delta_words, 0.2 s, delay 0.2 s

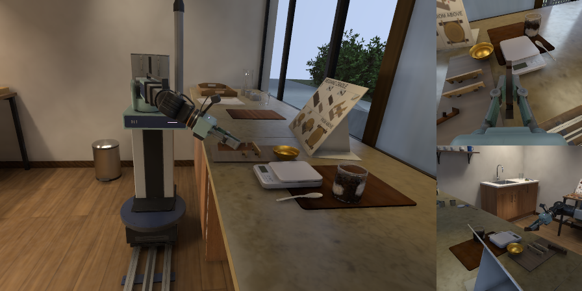R 66 265 763, 88 45 -14, -18 3 -98, 11. Base. Camera 352, 2 34 94, 100 -5 0

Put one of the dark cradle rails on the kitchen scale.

R right 42 up 20 near 13 tipnear 9 cw 12 tipright 13 close 11 B500500500
